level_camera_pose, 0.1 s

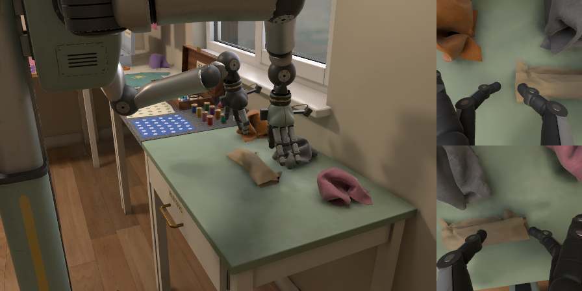R 172 476 1087, 0 100 2, 22 2 -97, 70, tips 0 -47 145, 23 100 132, 0 40 146, -23 100 132. L 79 478 1280, 21 97 9, 29 3 -96, 27, tips 0 23 145, 23 -103 129, 0 -22 147, -23 -102 129. Base. Camera 1327, 0 39 92, 100 1 0
R543619522500600502522502403070t500500500i500500500m500500500r500500500 L520620570521597509529503404027t500500500i500500500m500500500r500500500 B500500500

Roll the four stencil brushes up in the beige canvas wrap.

R543620523499600502532502405052t500508500i500503497m500488500r500503497 L524621568516598507527502404028
